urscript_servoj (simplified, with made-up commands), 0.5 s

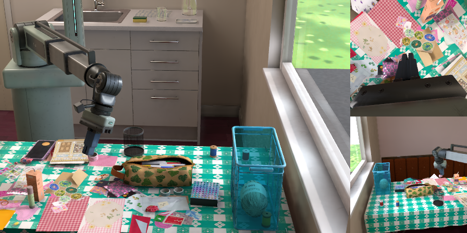R joints -26 91 165 164 -24 -87 -116, 848 292 137, 24 -33 -91, -62 -77 11, 3. Camera 2239 443 828, -92 8 -39, 8 100 0
servoj([-0.4536, 1.5877, 0.165, 0.164, -0.4128, -1.5117, -2.0239])
rq_move(248)

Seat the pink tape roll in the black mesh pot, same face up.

servoj([-0.5105, 1.6057, 0.142, 0.141, -0.3245, -1.5173, -2.3330])
rq_move(241)
